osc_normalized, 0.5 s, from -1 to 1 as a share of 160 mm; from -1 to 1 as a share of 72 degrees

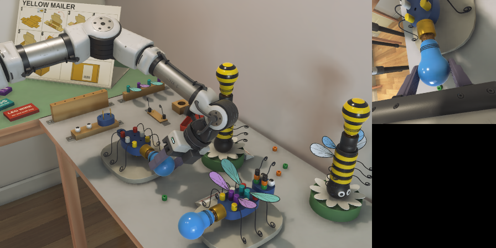R 639 -217 824, -41 50 -76, 88 1 -47, 57. Base. Camera 135 -984 1493, 52 69 -51, 80 -60 0

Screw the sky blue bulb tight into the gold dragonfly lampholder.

[0.000, 0.000, 0.000, 0.001, 0.005, -0.001, -0.24, 0.000, 0.000, 0.000]
